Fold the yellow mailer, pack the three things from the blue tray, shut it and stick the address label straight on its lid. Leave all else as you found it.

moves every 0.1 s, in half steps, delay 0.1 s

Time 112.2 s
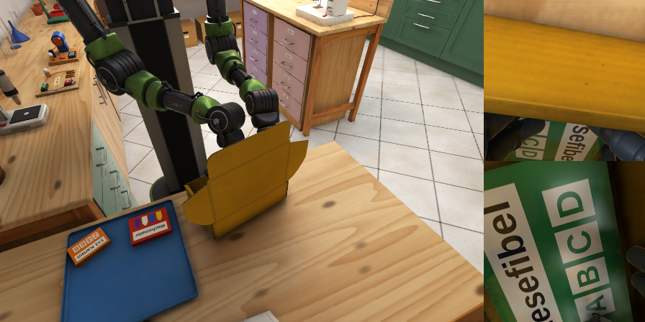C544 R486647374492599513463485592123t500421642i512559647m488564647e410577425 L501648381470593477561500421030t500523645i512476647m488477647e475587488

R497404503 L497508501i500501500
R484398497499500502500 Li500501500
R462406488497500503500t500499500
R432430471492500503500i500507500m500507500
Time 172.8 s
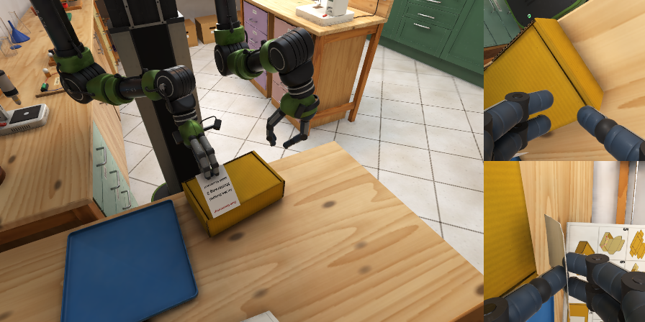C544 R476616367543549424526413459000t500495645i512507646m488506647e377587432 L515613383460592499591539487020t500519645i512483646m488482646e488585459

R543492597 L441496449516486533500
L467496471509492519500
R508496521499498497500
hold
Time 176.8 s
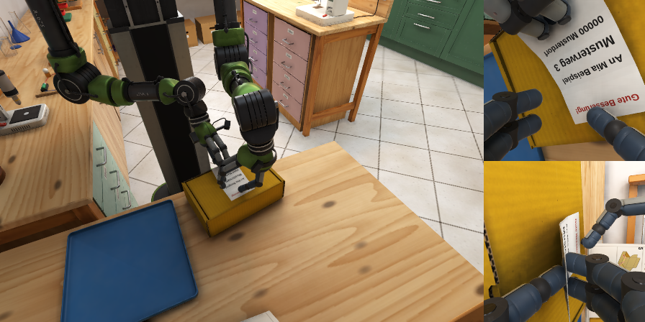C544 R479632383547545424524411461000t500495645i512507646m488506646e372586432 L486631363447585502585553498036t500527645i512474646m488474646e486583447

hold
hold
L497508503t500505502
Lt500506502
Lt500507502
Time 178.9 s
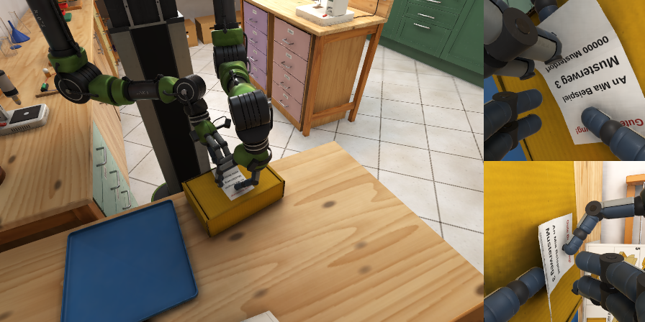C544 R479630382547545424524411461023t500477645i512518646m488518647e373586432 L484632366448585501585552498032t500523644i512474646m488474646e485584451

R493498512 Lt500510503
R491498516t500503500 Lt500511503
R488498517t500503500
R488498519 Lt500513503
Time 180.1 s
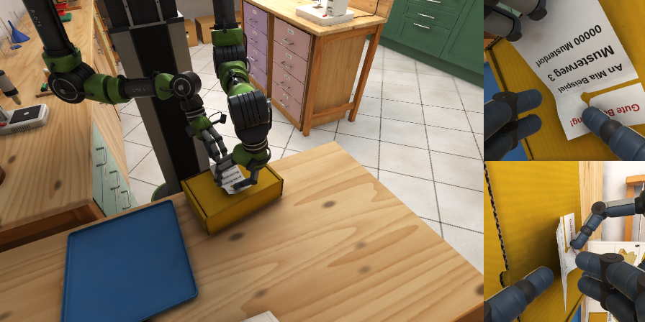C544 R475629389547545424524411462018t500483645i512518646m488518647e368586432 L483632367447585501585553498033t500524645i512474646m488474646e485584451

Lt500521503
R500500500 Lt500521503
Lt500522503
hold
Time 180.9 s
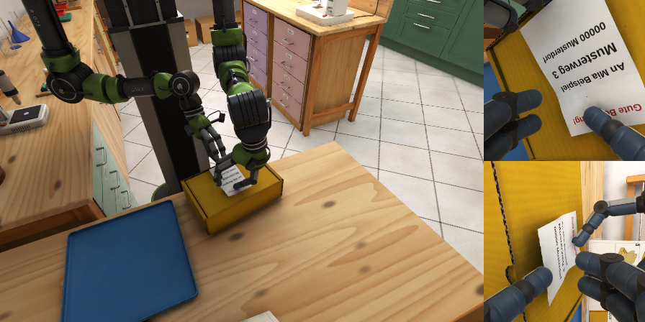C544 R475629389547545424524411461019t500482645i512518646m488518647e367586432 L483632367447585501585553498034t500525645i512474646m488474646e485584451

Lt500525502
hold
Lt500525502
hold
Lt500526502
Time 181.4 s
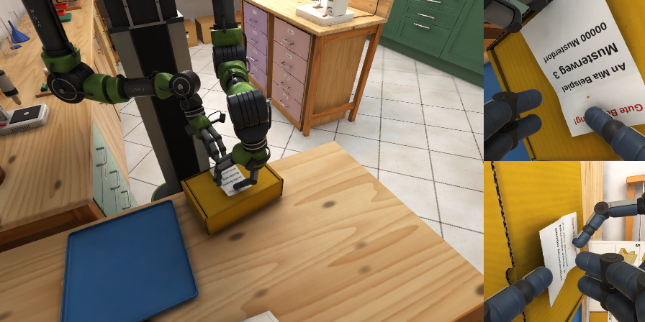C544 R475630389547545424524411461019t500482645i512518646m488518647e368586432 L483632367447585501585553498034t500525645i512474646m488474646e485584451

R500500500
R498500504
R497500507 Lt500526502
R495500511 Lt500527502
R495500511
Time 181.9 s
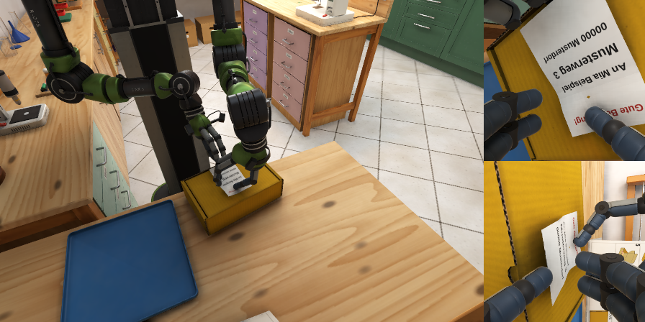C544 R474630390547545424524411461019t500482645i512518646m488518647e367586432 L483632367447585501585553498035t500526645i512474646m488474646e485584451

R493500510
R493500510
Lt500528501
hold
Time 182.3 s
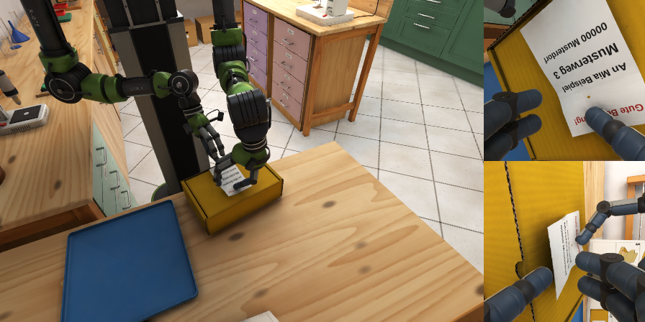C544 R473629392547545424524411461019t500482645i512518646m488518647e366586432 L483632367447585501585553498035t500526645i512474646m488474646e485584451

hold
R502500501
hold
Lt500528501
R491494492504500500500 Lt500528502
R469484476509496499500
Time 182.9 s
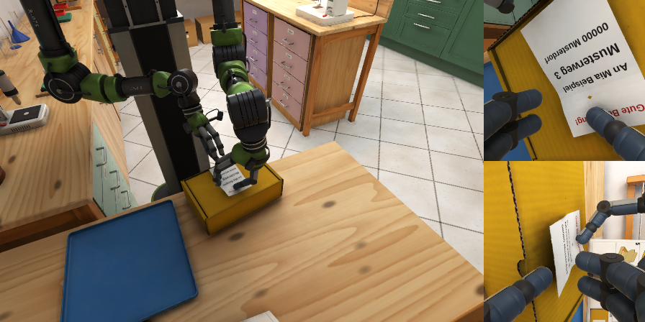C544 R473629392547545424524411461019t500482645i512518646m488518647e365586432 L483632367447585501585553498036t500527645i512474646m488474646e485584451

R453482452522490500500
R452486429539482499500
R457494412553474499500 Lt500528502
R462498401562470498500
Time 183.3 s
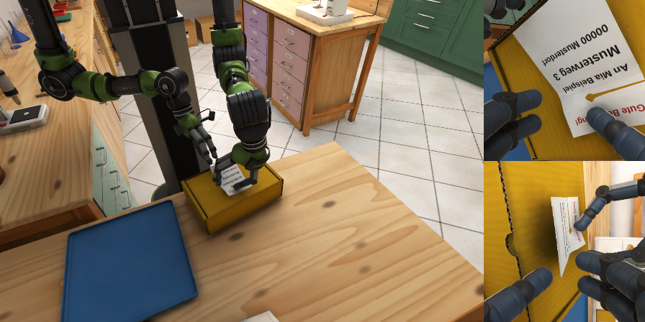C544 R466627384551555434527417451019t500482645i512518646m488518647e361585438 L483631367447585501585553498036t500527645i512474646m488474646e485584451

R467502399564468497500
R474512413554472495500
R480526435541480496500
R488534462 L502516505
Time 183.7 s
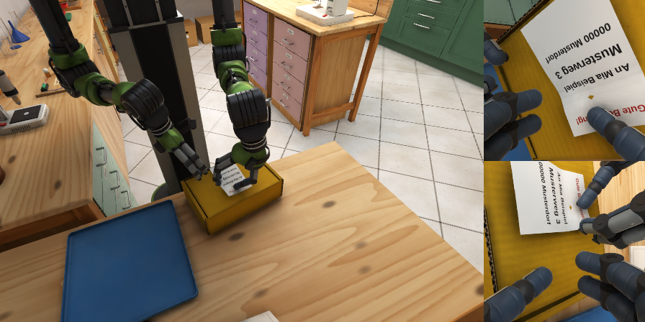C544 R461629370560571465535436432019t500481645i512518646m488518647e374586437 L483631367447585501585553498036t500527646i512474646m488474646e485584451

R494534482511496500500 L499514508
R498524495 L497512512
R501514498 L496512514
Rt500498501 L495512517t500526501
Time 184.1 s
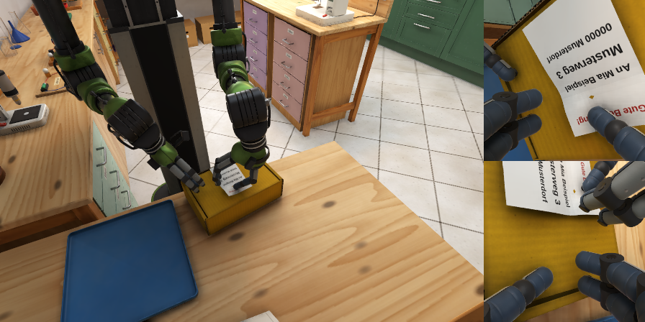C544 R460633367562573472537441428017t500484644i512518646m488518647e376586435 L482631367448585500585552497038t500529646i512474646m488474646e484584452

Rt500496502 L493514521504498502500t500524501
Rt500495502 L487516529
Rt500494502 L482516538t500520500
Rt500493503 L476518546t500517500
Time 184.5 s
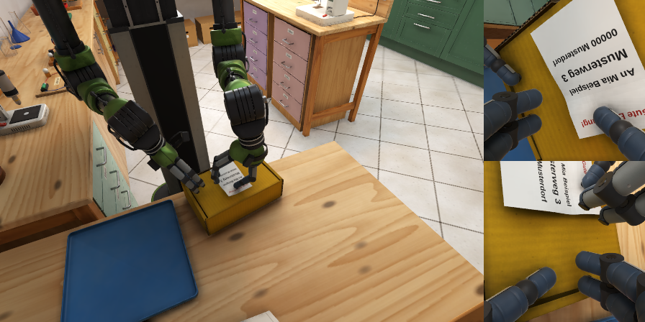C544 R460634367562573472537441428016t500485644i512518646m488518647e376586435 L481630369448586499586552497043t500534647i512474646m488474646e484585455

L472520549t500515501
Rt500492503 L472520551t500511501
Rt500491503 L471520548t500509501
L471518548t500507501
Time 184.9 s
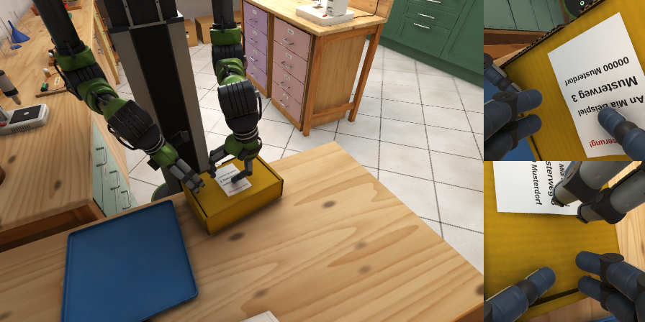C544 R460633367562573472537441428017t500484645i512518646m488518647e376586435 L478630375449586499586551497046t500537646i512474646m488474646e483586461

Rt500490503 L469520548t500505502
L469518548t500504502
Rt500489503 L472516545504498502500t500503502
R502508501500500500500 L483508534504494484500t500504502
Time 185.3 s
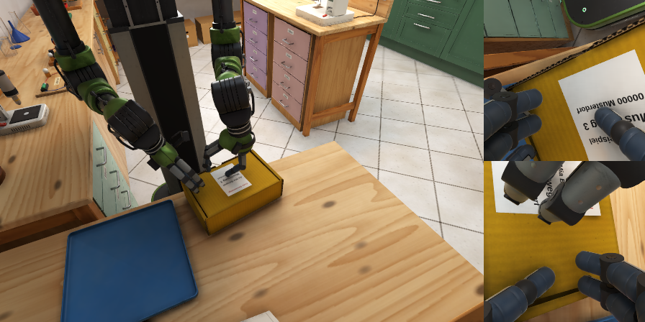C544 R460633367562573472537441428017t500483645i512518646m488518647e376587435 L474631381449586500586551498041t500532646i512474646m488474646e482586467

Rt500489503 L495502522504488465500t500504501
Rt500488503 L508500508504480445500t500504501
L516502498504478434500
Rt500487503 L518514493503476432500t500501500
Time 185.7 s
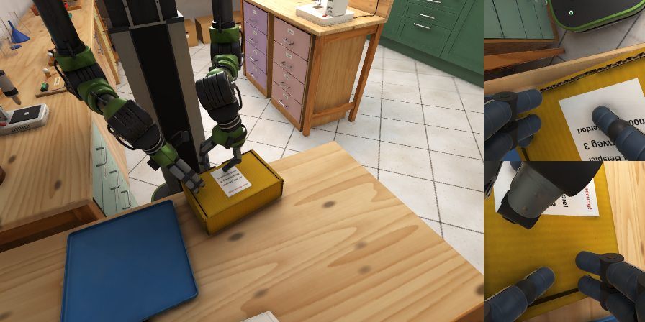C544 R460633367562573472537441428018t500483645i512518646m488518647e376587435 L474632384467594498594533505043t500534647i512474646m488474646e481587469

L520524489501480437500t500495498
L521524481501486457500t500493498
Rt500487504 L525516472
Rt500487504 L526506463
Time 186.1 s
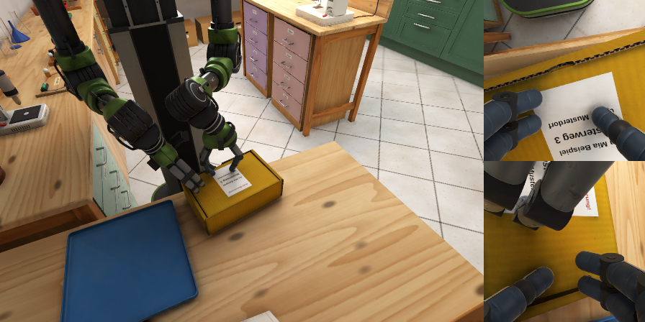C544 R460633367562573472537441428019t500482645i512518646m488518647e376587435 L478635382498600498599502515037t500528646i512474646m488474646e479586464

Rt500486504 L528504460t500499500
L529504458
R501510503 L529504458
Rt500486503 L530504456t500502501
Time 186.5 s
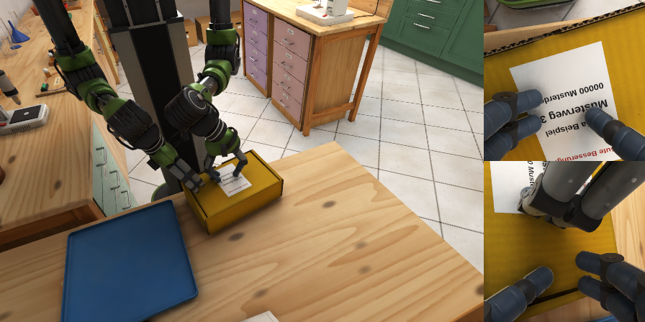C544 R460633367562573472537441428019t500482645i512518646m488518647e376586435 L482635376501600498599500516034t500525645i512474646m488474646e479585458

Rt500485503 L529504458t500503501m500500501
L530504456
L528504460t500504501
Rt500485503 L521504472t500504501
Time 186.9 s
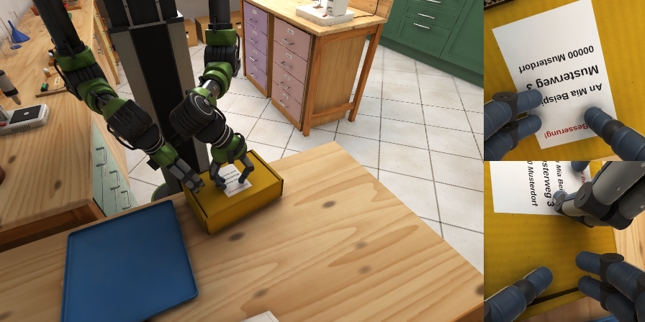C544 R460633367562573472537441428019t500482645i512518646m488518647e376587435 L486635369501600498599500516034t500525645i512474646m488474647e479584452

Lt500504501
Rt500485503 L507506494m500499500
Lt500504501
hold
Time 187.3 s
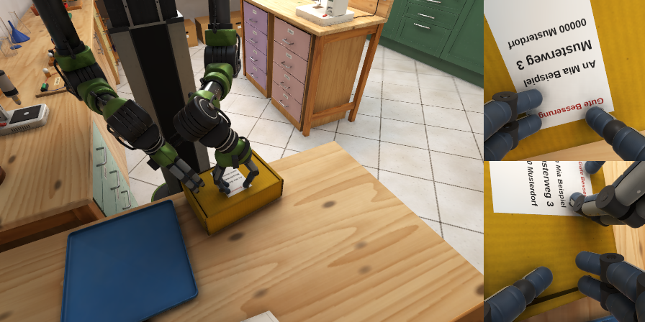C544 R460633367562573472537441428019t500482645i512518646m488518647e376587435 L488635366501600498599500516035t500526645i512474646m488474647e479584450

Rt500484503
R501496503 L503490499
R499470502499500502500 L503466497
R482448497493500506500 L503436497500504511500t500504501
R456434490483502510500 L502412501499508523500t500499500
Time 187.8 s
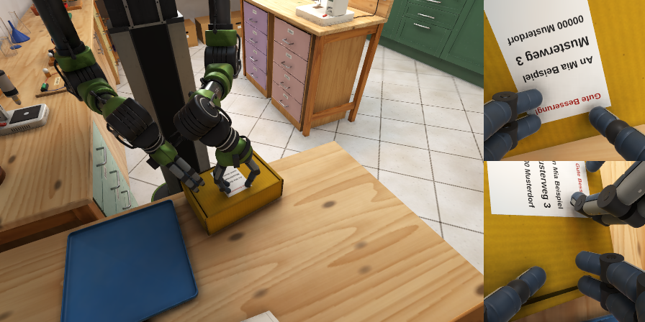C544 R460630366562574472538441429032t500469648i512518646m488518647e376587435 L489631366499600498599501516039t500530646i512474646m488474647e479584450

R428430480474504515500t500506499 L499402506497514542500
R408436472466504518500t500512498 L497404512497520558500t500497499m500501500
R397442467463504521500t500513497 L496408514494526569500
R392448463459504524500 L496412514490528574500
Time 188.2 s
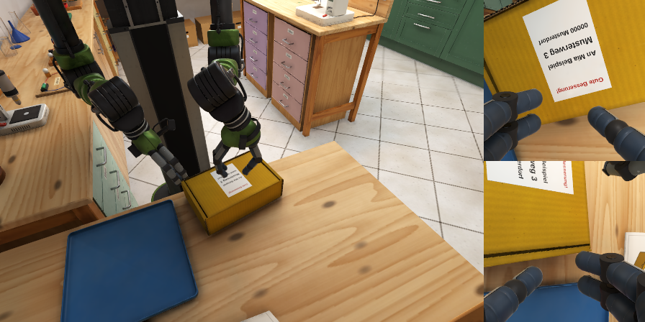C544 R447619362555573459542434438024t500477647i512518646m488518647e372586440 L487616367472596498596528506037t500528645i512474646m488474647e482583449

R413458469467504521500 L498430510487524560500
R445472481 L499454508491516537500
R473486493489502506500 L499478506495508517500
hold
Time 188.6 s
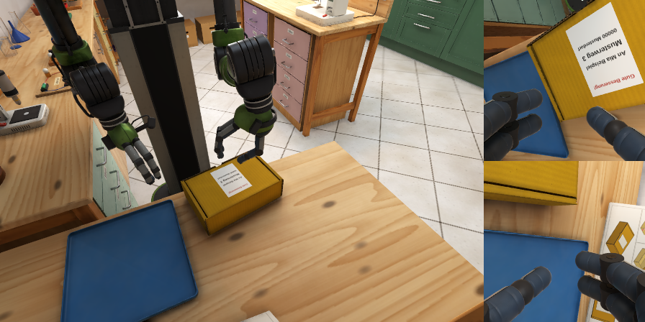C544 R436614358548571449547430447020t500481645i512518646m488518647e369585445 L487607368448586497586552495036t500527645i512474646m488474647e486583449

L499498502
hold
hold
hold
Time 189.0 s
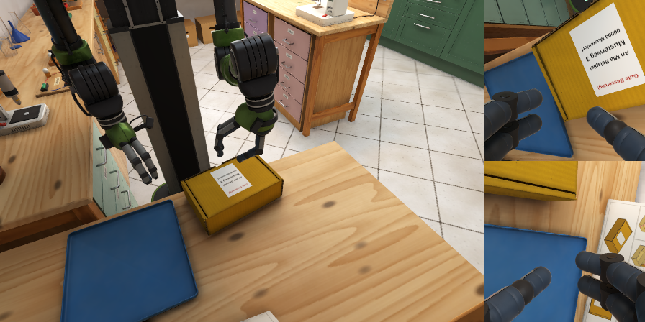C544 R435614358548571448547429448020t500481645i512518646m488518647e369585446 L487606368447585497585552494036t500527645i512474646m488474647e486583449

hold
hold
hold
hold
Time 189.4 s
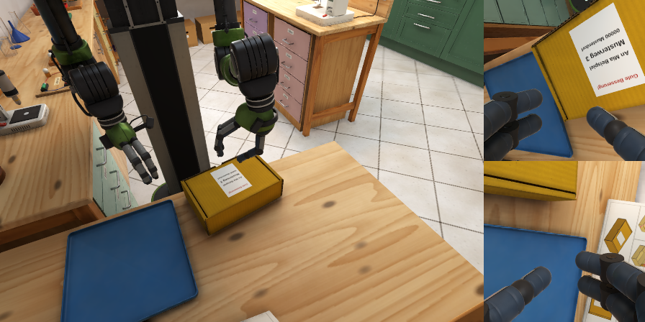C544 R435614358548571448547429448020t500481645i512518646m488518647e369585446 L487606368447585497585552494036t500527645i512474646m488474647e486583449

hold
hold
hold
hold
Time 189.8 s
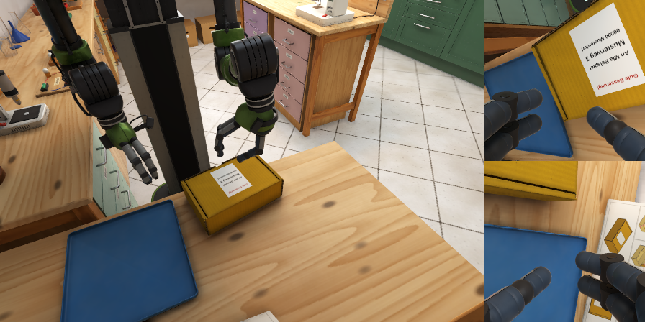C544 R435614358548571448547429448020t500481645i512518646m488518647e369585446 L487606368447585497585552494036t500527645i512474646m488474647e486583449

done
